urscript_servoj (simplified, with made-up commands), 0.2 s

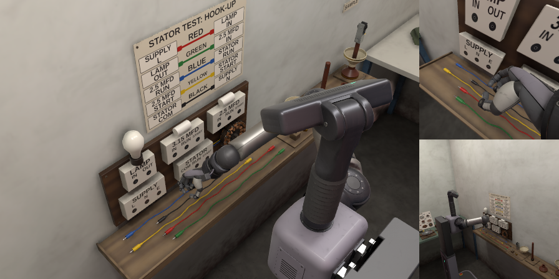R joints 108 45 53 117 -126 -29 101, 479 -6 134, -13 49 -86, 99 9 -10, 7, tips 14 25 90, 15 54 92, 5 37 63, -8 34 56. Torso joints 822. Base. Camera -167 515 1181, 52 -50 -70, -70 -71 -1
servoj([1.8810, 0.7787, 0.9217, 2.0363, -2.1935, -0.5105, 1.7620])
rq_move(231)
set_thumb([0.014, 0.025, 0.090])
set_index([0.015, 0.054, 0.092])
set_middle([0.005, 0.037, 0.063])
set_ring([-0.008, 0.034, 0.056])
set_torso([0.822])
set_base([0.000, 0.000, 0.0000])

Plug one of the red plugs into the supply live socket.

servoj([1.5797, 0.6794, 1.0440, 1.8747, -2.4616, -0.4671, 1.9247])
rq_move(230)
set_index([0.015, 0.054, 0.091])
set_ring([-0.008, 0.034, 0.055])
set_torso([0.821])
set_base([0.000, 0.000, -0.0001])
